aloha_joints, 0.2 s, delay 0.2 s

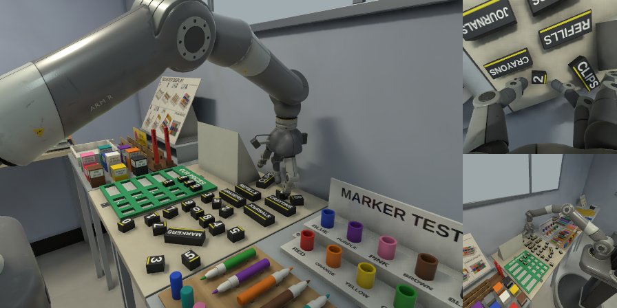R joints 11 56 23 61 -38 75 -71, 780 27 902, 4 7 -100, 51 86 8, 45, tips 0 -36 176, 30 122 160, 0 33 178, -30 124 158. Torso joints 728. Base. Camera 152 -437 1253, 64 70 -32, 73 -68 -3
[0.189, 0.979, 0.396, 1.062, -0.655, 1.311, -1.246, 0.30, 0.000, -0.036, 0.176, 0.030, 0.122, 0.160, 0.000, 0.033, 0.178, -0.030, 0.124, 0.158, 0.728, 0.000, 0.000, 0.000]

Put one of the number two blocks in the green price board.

[0.188, 1.003, 0.393, 1.068, -0.650, 1.276, -1.232, 0.18, 0.000, -0.027, 0.176, 0.030, 0.125, 0.157, 0.000, 0.023, 0.178, -0.030, 0.124, 0.157, 0.728, 0.000, 0.000, 0.000]
